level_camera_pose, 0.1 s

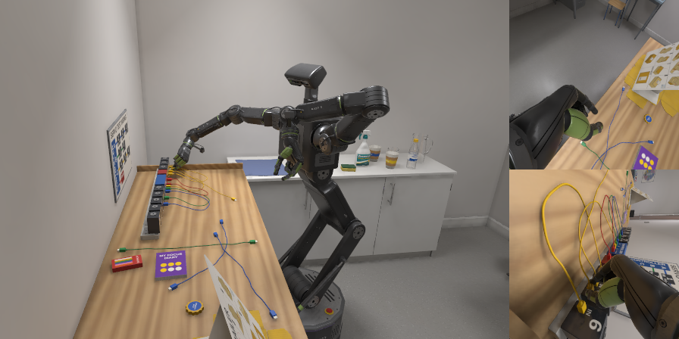R -436 726 1944, -69 70 -19, 36 10 -93, 2, tips 15 35 125, 16 59 126, 7 45 63, -10 43 56, -22 42 51. L 104 451 1168, -58 71 -39, -80 -44 40, 8, tips 14 -31 125, 16 -63 126, 7 -43 74, -10 -40 66, -22 -40 59. Base. Camera 781, 1 35 94, 100 -3 0
R391682736431570481536510407002t500500500i500500500m500500500r500500500l500500500 L526613542442571461420456540008t500500500i500500500m500500500r500500500l500500500 B500500500

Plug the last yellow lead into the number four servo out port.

R391682736431570481536510407000t501513496i502486495m500500501l501499500 Lm500500499
